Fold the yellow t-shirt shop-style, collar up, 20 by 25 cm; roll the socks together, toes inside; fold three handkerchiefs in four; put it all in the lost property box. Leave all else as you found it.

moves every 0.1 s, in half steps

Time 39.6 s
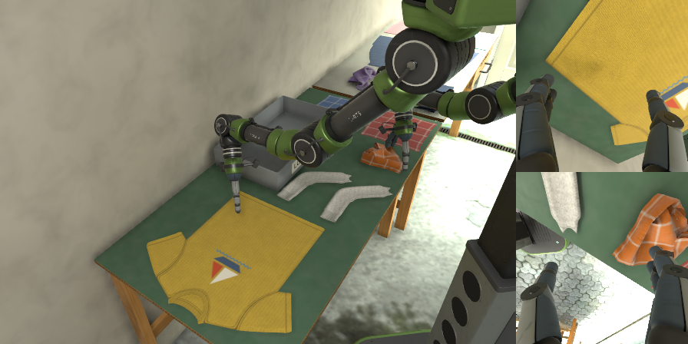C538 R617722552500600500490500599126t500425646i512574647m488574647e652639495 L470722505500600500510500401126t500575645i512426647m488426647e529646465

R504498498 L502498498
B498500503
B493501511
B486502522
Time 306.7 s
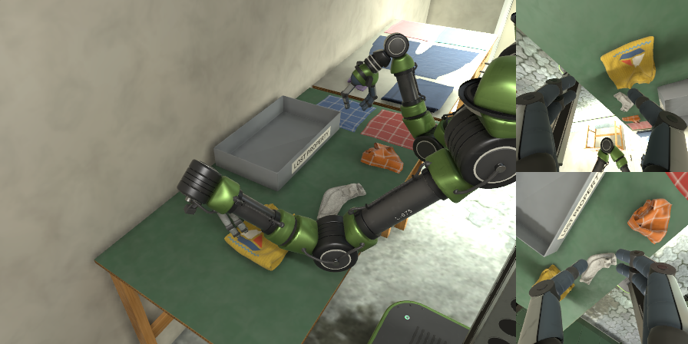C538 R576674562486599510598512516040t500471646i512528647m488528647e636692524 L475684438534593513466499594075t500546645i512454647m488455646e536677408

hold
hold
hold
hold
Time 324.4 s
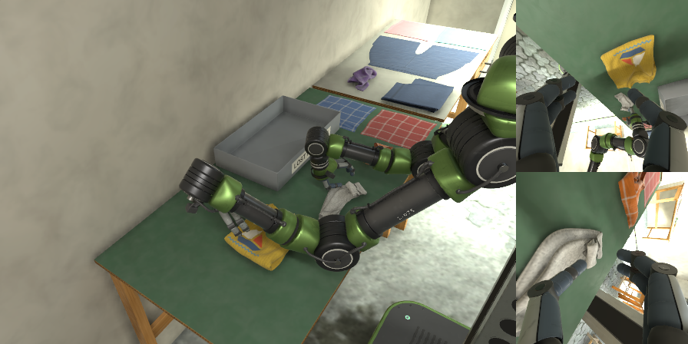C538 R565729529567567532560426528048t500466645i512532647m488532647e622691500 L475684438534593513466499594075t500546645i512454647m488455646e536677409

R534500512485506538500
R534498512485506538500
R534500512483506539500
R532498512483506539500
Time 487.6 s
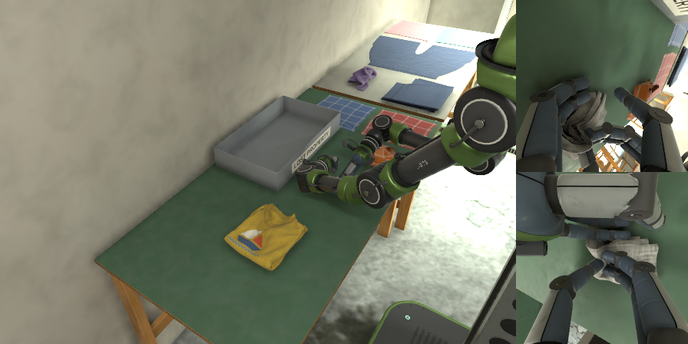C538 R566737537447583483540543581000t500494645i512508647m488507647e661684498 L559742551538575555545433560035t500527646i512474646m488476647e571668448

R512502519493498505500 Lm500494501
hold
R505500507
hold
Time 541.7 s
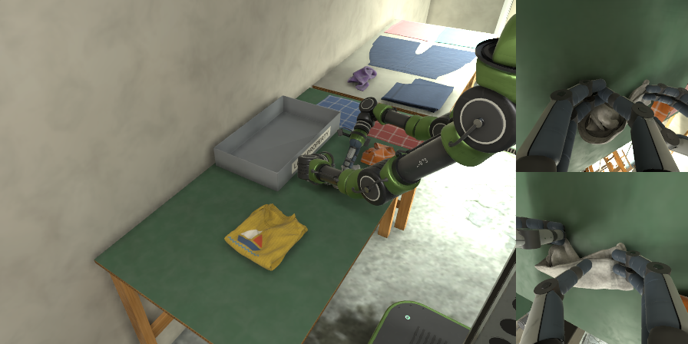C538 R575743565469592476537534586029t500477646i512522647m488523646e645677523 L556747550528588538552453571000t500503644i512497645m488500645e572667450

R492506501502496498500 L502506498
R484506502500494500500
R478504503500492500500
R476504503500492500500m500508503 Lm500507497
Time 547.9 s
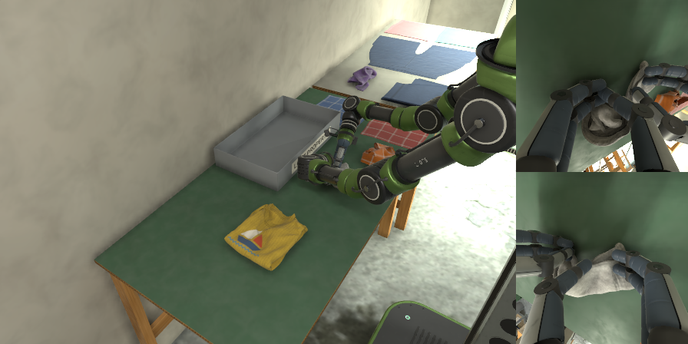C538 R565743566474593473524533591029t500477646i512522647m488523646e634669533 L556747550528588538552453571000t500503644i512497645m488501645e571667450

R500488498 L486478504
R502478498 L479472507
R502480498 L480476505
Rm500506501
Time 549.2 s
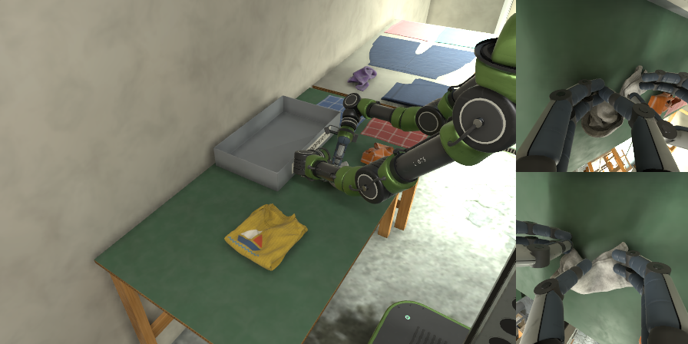C538 R565740566474593473524534591029t500477646i512522647m488523647e635670531 L552743551527588538552453571000t500504644i512495646m488498646e570666450

Lm500499500
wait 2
Lt500501500
hold
R501496496502500498500t500491500i500508500m500507500 L495490495t500504500i500498500m500496500
R503492494505502495500t500483500i500517500m500516500 L483480492t500517502i500485501m500482502
R505488489509502493500t500481500i500519500m500519500 L474468487t500529502i500474501m500468502
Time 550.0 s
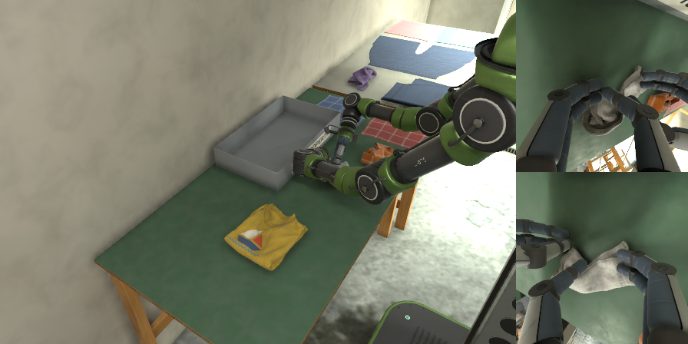C538 R565740566475593474525532591049t500466646i512532647m488532647e635671531 L551741551528588538552453571007t500513645i512489647m488489647e570667450

R506486485511504493500t500486500 L469462482t500531501i500470501m500467501
R508484485511504493500 L470456474500498500500t500522499m500477499
R508484485511504493500 L474454467498496498500t500511499i500487499
R508484485511504493500 L473452459498492498500m500496499
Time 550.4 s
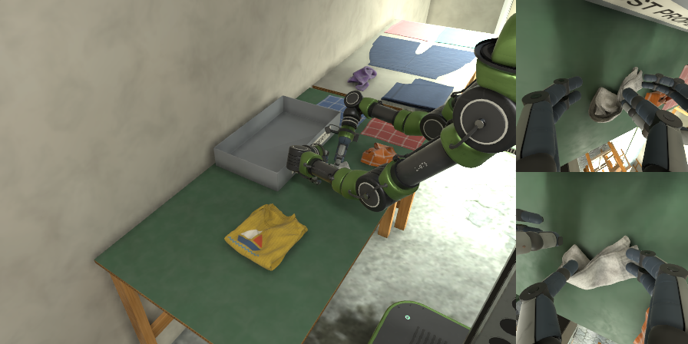C538 R566738564478596481528525593069t500456646i512542647m488543647e638674526 L546735547527589538551453572060t500539645i512463647m488462647e570669446

R506484485511504491500i500501500 L470448452496490499500
R508484487511506491500 L468446442496488501500i500499500
R506484487511506491500 L465442432496488501500t500499500m500501500
R508486487511504493500 L462440424496488501500
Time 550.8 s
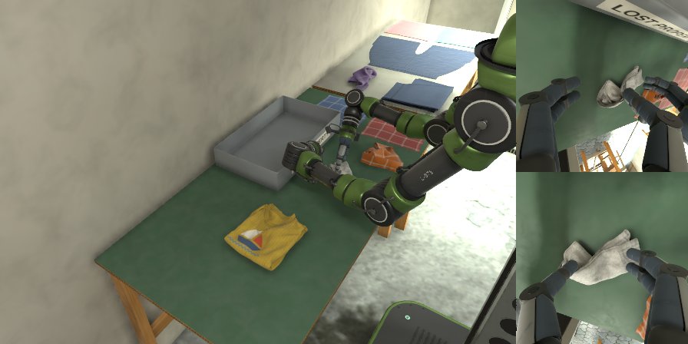C538 R567735562483598487532518593070t500456646i512543647m488543647e640676522 L541726538525589538546455576061t500539645i512462647m488461647e573674438

R506484487511504493500 L461438416496488499500
R506484485511504493500 L460436408494488499500
R506486485511504491500 L461434398494488499500
R504488487509504493500 L466444412
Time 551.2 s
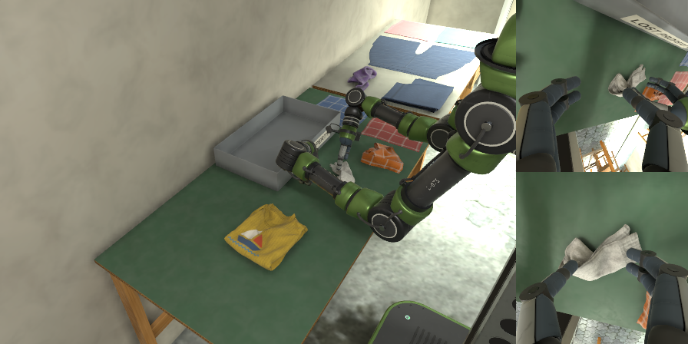C538 R568733560487599494535511593070t500456646i512543647m488543647e641678518 L534716523523590537541457581060t500539645i512462647m488462647e575678429

R505492493 L480464442
L490484473498498500500
hold
hold
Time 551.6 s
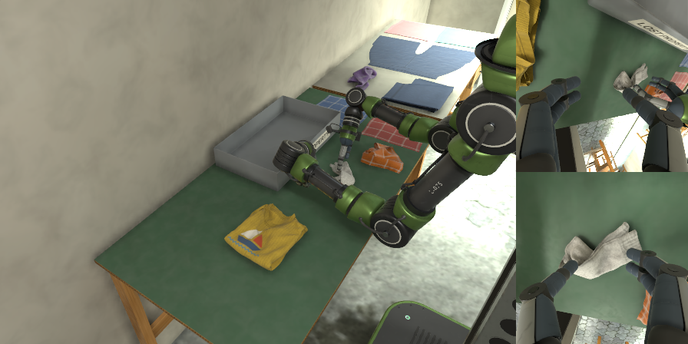C538 R568733560489599495536508593070t500456646i512543647m488543647e642678517 L532713518522591536539458582060t500539645i512462647m488462647e576679425

L502498500
L502498498
R499498496
R499498494 L499498494 B500498500
R497498492 L497498492 B500497500
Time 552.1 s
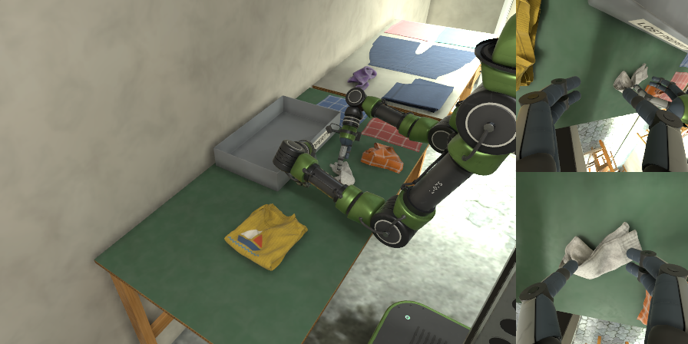C538 R568733560489599495536508593070t500456646i512543647m488543647e642678517 L532713518522591536539458582060t500539645i512462647m488462647e576679426

R495498491 L495498491 B500496500
R494498489 L495500491 B500495500
R492498485 L492500487 B500493500
R492498483 L492500485 B500492500
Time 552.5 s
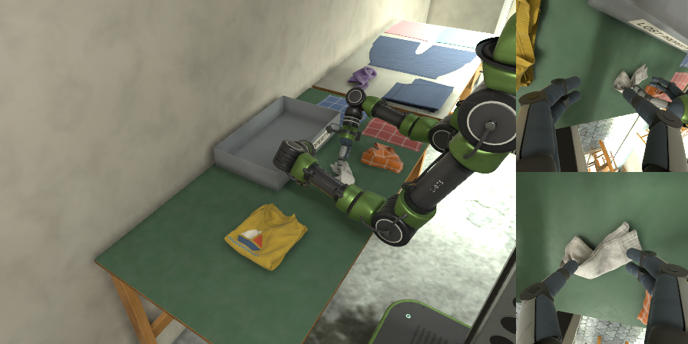C538 R568732560489599495536508593070t500456646i512543647m488543647e643678518 L532713518522591536539458582060t500539645i512462647m488462647e577679427

R490498483 L489498481 B500491500
R488498481 L487498479 B500490500
R485500478 L485498476 B500489500
R483500474 L485498476 B500488500
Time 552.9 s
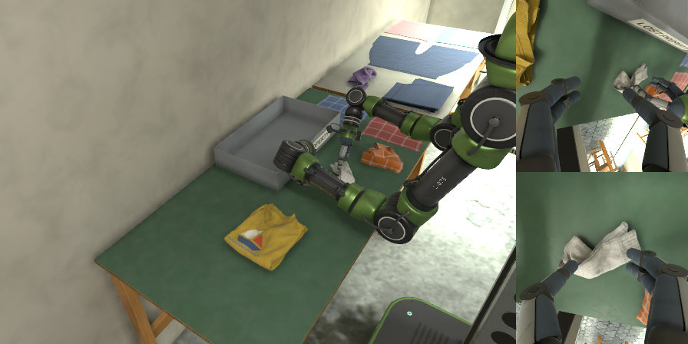C538 R569732560489599495536508593070t500456646i512543647m488543647e645678520 L532713519522591536539458582060t500539645i512462647m488462647e579679429

R482500472 L484498474 B500487500
R482498472 L482498472 B500486500
R482498470 L480498470 B500486500
R480498468 L480498468 B500485500
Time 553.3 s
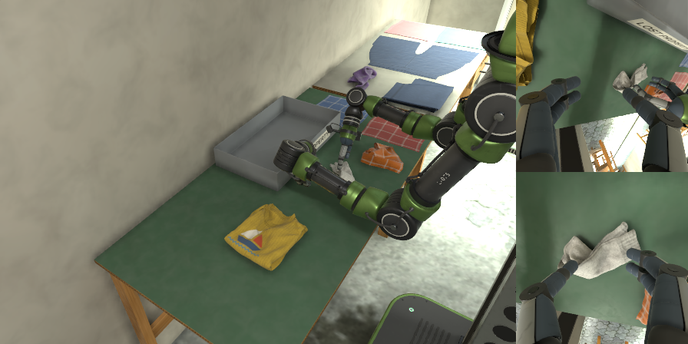C538 R569733560489599495536508593070t500456646i512543647m488543647e647679523 L532713519522591536539458582060t500539645i512462647m488462647e581679432

R478498467 L478498467 B500484500
R477498465 L477498465 B500483500
R477498465 L477498465 B500483500
R477500463 L477500463 B500483500
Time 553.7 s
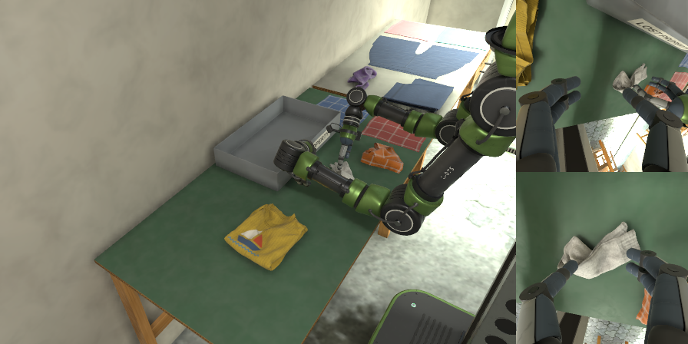C538 R569732561489599495536508593070t500456646i512543647m488543647e650679527 L532713519522591536539458582060t500539645i512462647m488462647e584679436

R475500463 L475500463 B500483500
R475500461 L475500461 B500482500
R475498463 L475498463 B500482500
R475498463 L475498463 B500482500
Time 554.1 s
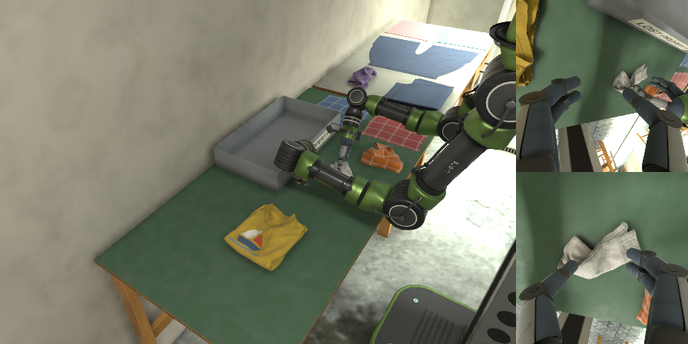C538 R569732560489599495536508593070t500456646i512543647m488543647e653679531 L532713519522591536539458582060t500539645i512462647m488462647e587679441

R473500463 L473500463 B499481500
R471500459 L471502459 B498481501
R473498459 L473500459 B498482501
R475498459 L475498459 B499483501
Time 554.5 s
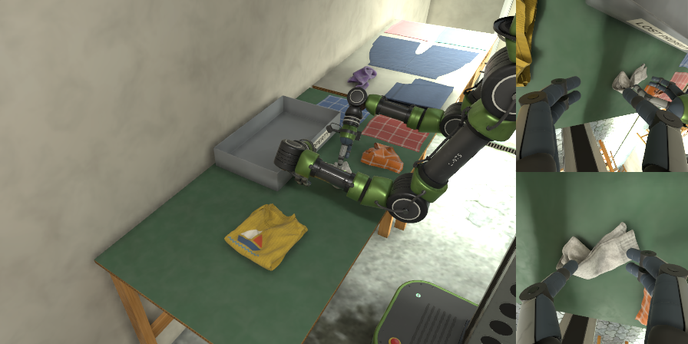C538 R569733561489599495536509593070t500456646i512543647m488543647e656678536 L532713519522591536539458582060t500539645i512462647m488462647e589678445

R475496461 L475498461 B500483500
R475498463 L475498463 B500484499
R478498467 L478498467 B501484499
R479500466 L479498466 B501484499
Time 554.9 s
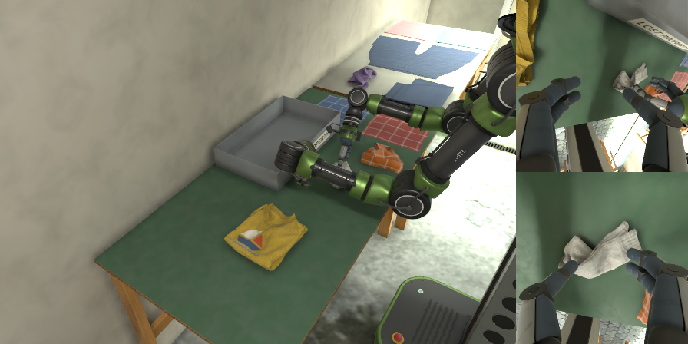C538 R569733560489599495536508593070t500456646i512543647m488543647e659678540 L532713518522591536539458582060t500539645i512462647m488462647e592678449

R480498468 L480498468 B501484500
R480500470 L480498468 B501486500
R482498470 L482498470 B501487500
R482498472 L482498472 B500487500
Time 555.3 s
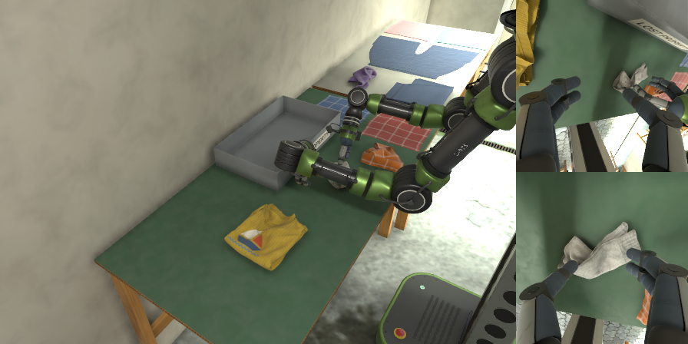C538 R568733560489599495536508593070t500456646i512543647m488543647e660677544 L532713519522591536539458582060t500539645i512462647m488462647e593677453

R482498472 L483500474 B500488500
R485498478 L487498476 B500489500
R487498479 L487498479 B500490500
R488498481 L488498481 B500491500
